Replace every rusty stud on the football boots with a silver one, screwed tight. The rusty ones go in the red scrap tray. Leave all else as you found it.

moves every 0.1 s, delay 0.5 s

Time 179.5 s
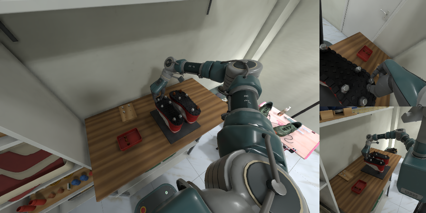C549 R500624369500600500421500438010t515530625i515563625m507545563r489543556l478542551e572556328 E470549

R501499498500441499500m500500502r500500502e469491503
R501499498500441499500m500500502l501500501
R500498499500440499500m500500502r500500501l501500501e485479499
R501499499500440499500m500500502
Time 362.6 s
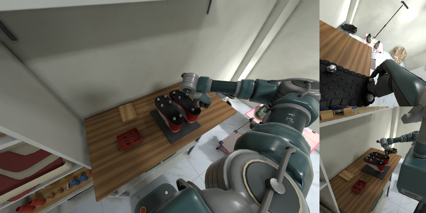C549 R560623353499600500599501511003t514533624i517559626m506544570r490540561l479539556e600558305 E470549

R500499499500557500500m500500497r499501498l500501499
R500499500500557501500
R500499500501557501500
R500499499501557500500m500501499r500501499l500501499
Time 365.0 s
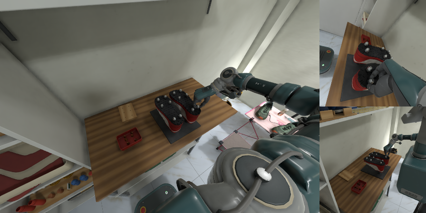C549 R559623353500600499400500501006t514532624i516561626m506545562r490543555l478542551e613555284 E470549

R499499498500440499500i499500500m500499507r500499504l501499503
R500499498500440499500m500500506r500500504l500500503
R500499498500441500500r500500502l500500502e478502525
R500499498500441500500r500500502
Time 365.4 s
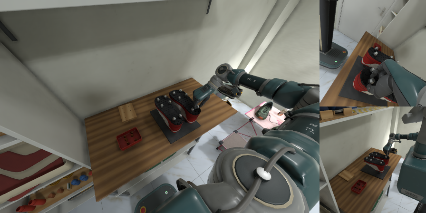C549 R559623353500600500409500457011t515529624i516564626m506544563r490542556l478541552e608557294 E470549

R499499499500441499500m500501501r500500502
R500499498500440499500r500500502l501500501e492495509
R500499499500440499500
R500499499501441499500
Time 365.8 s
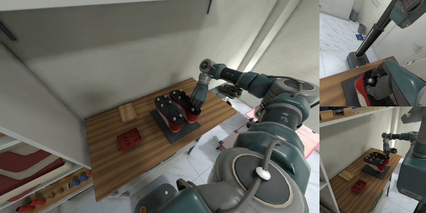C549 R559623353500600500470500405015t515526624i515568625m506543572r490541563l478540557e598560307 E470549

R500500498501441499500e510496491
R500500498500441500500
R500499498500441500500
R500500498500442500500
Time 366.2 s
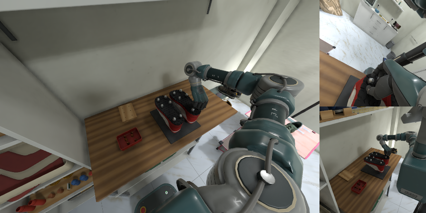C549 R559623353499600500549500413015t515526624i515568625m506544574r490541565l478540559e593560313 E470549

R500500498500441500500
R500500499500441500500e531502455
R500500499500441500500
R500499499500454500500
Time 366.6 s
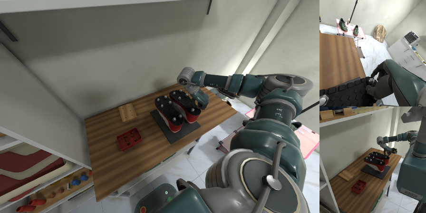C549 R560624353500600500597500477015t515526624i515568625m506544574r490541566l479540559e597558309 E470549

R500498499501475501500
Re505504489
hold
hold
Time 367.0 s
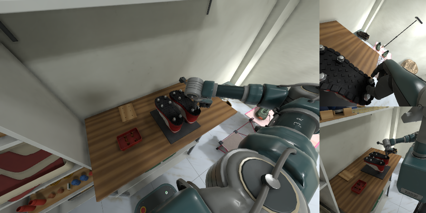C549 R560624353500600500583500556015t515526624i515568625m506544574r490541566l479540559e607558296 E470549

hold
hold
hold
hold
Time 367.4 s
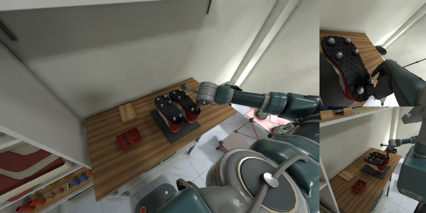C549 R560623353500600500552500585015t515526624i515568625m506544574r490541566l479540559e613557285 E470549

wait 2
R499499499500495500500t500505500i500496500
R499499499500490500500
R500499499500490500500t500505500i500496500e504502488
R500499498500494500500t500504500i500496500
Rt499502500i500496500
R499499499500501500500t499499500i500495500
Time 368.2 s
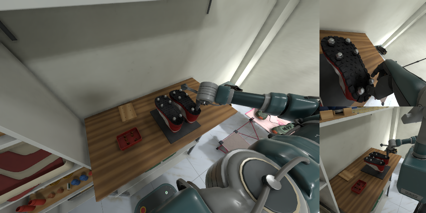C549 R560623353500600500553500585015t515526624i515568625m506544574r490541566l479540559e613557285 E470549

R499500500500505500500i501495500
R499500499500510500500t501508498i501494498
R499500498500518500500t502522493i503481492m500500498r500500498l500500498
R499500498500527499500t504534485i506471484m500500497r500500497
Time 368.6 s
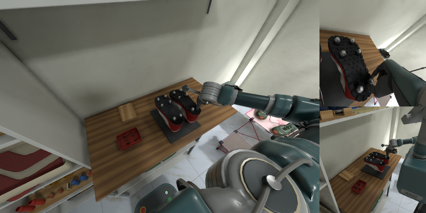C549 R560622353500600500543500590008t516531625i515563625m506544574r490541566l479540559e614557282 E470549

R499499499500540499500t504535484i507468482m500500497r500500497l501500497
R499499499500552499500t505535483i507468482m500500497r500500497
R499499499500558499500m500500497r500500497l501500498e471498545
R499499499500559499500m500500497r500500497l500500498
